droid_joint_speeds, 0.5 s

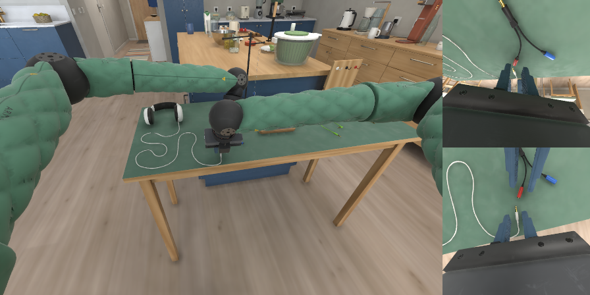R joints 94 35 -96 128 -118 84 -90, 656 -16 35, 47 5 -88, 10 -99 0, 24. L joints 99 17 -103 87 -60 101 -133, 725 -35 37, -47 19 -86, -36 -93 0, 24. Torso joints 465. Camera 149 -4 455, 78 -2 -63, -3 -100 0

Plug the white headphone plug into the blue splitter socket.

[0.02, 0.00, 0.02, 0.02, 0.03, 0.02, 0.01, 0.78, 0.04, 0.14, 0.03, 0.05, 0.27, -0.45, 1.00, 0.78, -0.001]
